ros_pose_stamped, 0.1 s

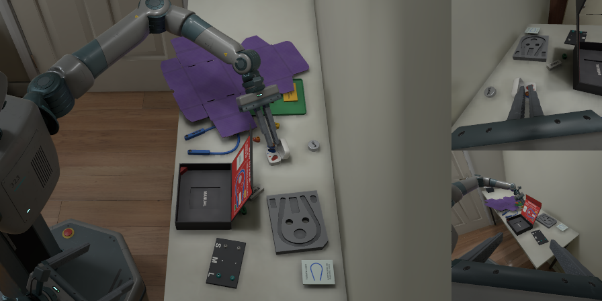R 477 -220 317, 27 81 -52, 93 -36 -8, 128. L 686 425 57, 50 -54 -68, -74 -68 0, 10. Base. Camera 964 -679 1531, -22 56 -80, 95 32 -4
right_pose: {position: {x: 0.4765, y: -0.2198, z: 0.3174}, orientation: {x: -0.730, y: -0.475, z: -0.384, w: 0.306}}
right_gripper: {position: 0.1280}
left_pose: {position: {x: 0.6862, y: 0.4246, z: 0.0572}, orientation: {x: 0.840, y: -0.368, z: 0.366, w: 0.161}}
left_gripper: {position: 0.0100}
base: {forward: 0.0000, left: 0.0000, turn_left: 0.000}

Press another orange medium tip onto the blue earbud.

right_pose: {position: {x: 0.4760, y: -0.2196, z: 0.3177}, orientation: {x: -0.730, y: -0.475, z: -0.385, w: 0.306}}
left_pose: {position: {x: 0.6906, y: 0.4198, z: 0.0489}, orientation: {x: 0.839, y: -0.367, z: 0.367, w: 0.161}}
left_gripper: {position: 0.0062}
base: {forward: 0.0001, left: 0.0001, turn_left: 0.000}
